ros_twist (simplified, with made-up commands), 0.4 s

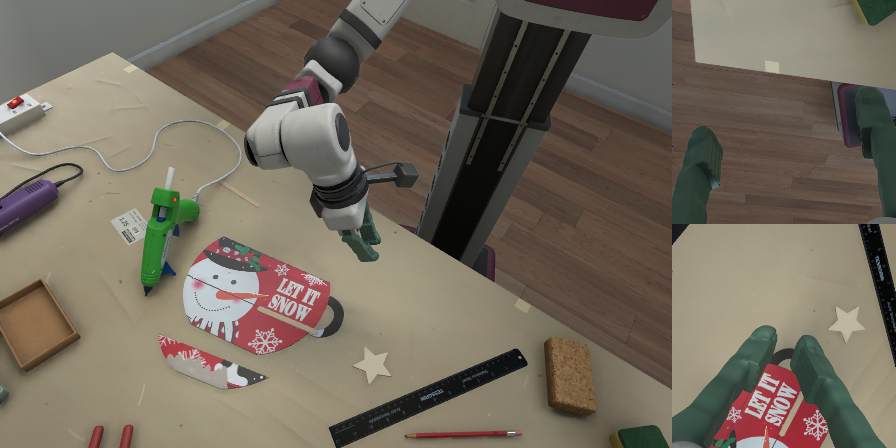R 457 -227 172, -4 38 -92, 100 7 -1, 14. L 532 383 219, 0 0 -100, 0 -100 0, 100. Camera 850 -210 710, -61 -11 -79, -25 97 6

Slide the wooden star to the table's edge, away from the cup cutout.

right_twist: {linear: {x: 0.197, y: 0.132, z: -0.014}, angular: {x: 0.20, y: -0.02, z: -0.60}}
right_gripper: {position: 0.014}
left_twist: {linear: {x: 0.000, y: 0.000, z: 0.000}, angular: {x: 0.00, y: 0.00, z: 0.00}}
left_gripper: {position: 0.100}
